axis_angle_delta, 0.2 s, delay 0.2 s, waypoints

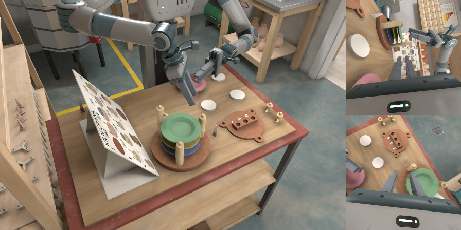R 709 -222 1016, 24 32 -92, 79 -61 0, 44. L 558 -103 967, 41 -91 -5, 2 -5 100, 15. Base. Camera 1323 -612 1640, -64 32 -70, 45 89 -1

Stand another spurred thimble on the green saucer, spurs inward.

right position: 1.7 11.7 -0.4; rotation: 0.23 -0.16 0.96 7.2
left position: 0.0 0.0 0.0; rotation: -0.99 -0.11 -0.01 0.6; gripper: 1.5
base: 0.0 0.0 0.0
